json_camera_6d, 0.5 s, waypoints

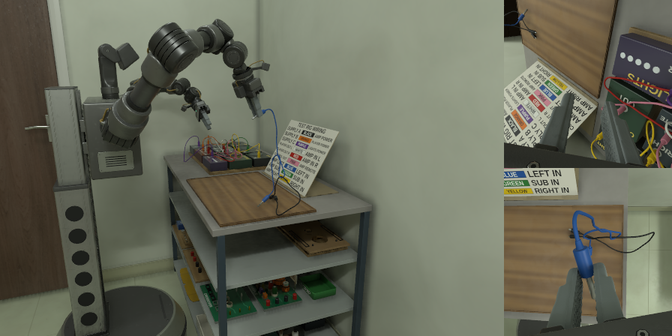R 19 -190 1251, 34 82 45, 57 20 -80, 14. L -224 -221 1875, 46 80 -38, -15 49 86, 29. Base. Camera 501, 0 -97 -26
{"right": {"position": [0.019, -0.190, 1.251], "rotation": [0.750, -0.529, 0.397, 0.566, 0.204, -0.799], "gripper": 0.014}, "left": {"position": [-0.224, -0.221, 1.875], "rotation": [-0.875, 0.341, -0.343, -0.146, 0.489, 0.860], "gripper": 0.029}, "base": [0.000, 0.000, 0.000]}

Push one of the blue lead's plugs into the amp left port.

{"right": {"position": [0.012, -0.279, 1.229], "rotation": [0.696, -0.640, 0.325, 0.567, 0.213, -0.796], "gripper": 0.000}, "left": {"position": [-0.174, -0.198, 1.786], "rotation": [-0.943, 0.300, -0.144, 0.122, 0.713, 0.690], "gripper": 0.029}, "base": [0.000, 0.000, 0.000]}
